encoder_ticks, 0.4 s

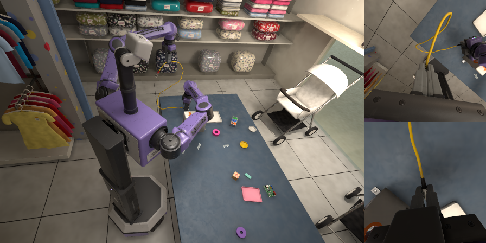R joints 96 2 70 61 -48 -90 -30, 566 23 83, 0 0 -100, 93 38 0, 10. L joints 138 28 52 65 -6 -123 -120, 567 241 395, 0 0 -100, -14 -99 0, 4. Torso joints 792. Base. Camera -318 -553 1050, 57 38 -73, 64 -76 10
3138,2076,2846,2745,1500,1018,1711,10,3615,2369,2644,2783,1978,645,688,4,792,0,0,2048

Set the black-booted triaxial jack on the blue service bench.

3070,2057,2826,2704,1438,1083,1677,0,3578,2330,2643,2733,1965,673,694,0,792,0,0,2048
